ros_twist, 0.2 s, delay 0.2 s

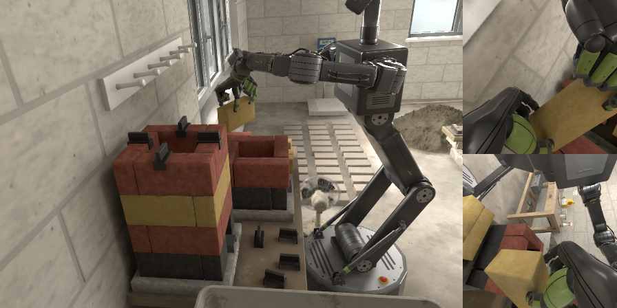R 508 -108 359, 40 52 -76, -79 62 1, 31, tips 16 16 124, 15 80 125, 7 45 62, -10 43 56, -22 42 51. L 578 -20 362, 5 6 -100, -78 63 0, 32, tips 15 -14 124, 15 -78 125, 6 -45 62, -10 -43 56, -22 -42 51. Base. Camera 614 1328 813, -2 -90 -44, -100 6 -7

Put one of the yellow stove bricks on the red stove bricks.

right_twist: {linear: {x: 0.000, y: 0.007, z: 0.001}, angular: {x: 0.00, y: 0.00, z: 0.00}}
right_gripper: {position: 0.016}
right_thumb: {thumb_x: -0.006, thumb_y: 0.000, thumb_z: 0.002}
right_index: {index_x: 0.000, index_y: 0.000, index_z: 0.000}
right_middle: {middle_x: 0.000, middle_y: 0.000, middle_z: 0.000}
right_ring: {ring_x: 0.000, ring_y: 0.000, ring_z: 0.000}
right_little: {little_x: 0.000, little_y: 0.000, little_z: 0.000}
left_twist: {linear: {x: 0.000, y: 0.007, z: 0.000}, angular: {x: 0.00, y: 0.00, z: 0.00}}
left_gripper: {position: 0.017}
left_thumb: {thumb_x: 0.000, thumb_y: 0.000, thumb_z: 0.000}
left_index: {index_x: 0.000, index_y: 0.000, index_z: 0.000}
left_middle: {middle_x: 0.000, middle_y: 0.000, middle_z: 0.000}
left_ring: {ring_x: 0.000, ring_y: 0.000, ring_z: 0.000}
left_little: {little_x: 0.000, little_y: 0.000, little_z: 0.000}
cmd_vel: {linear: {x: 0.049, y: 0.041}, angular: {z: 0.27}}
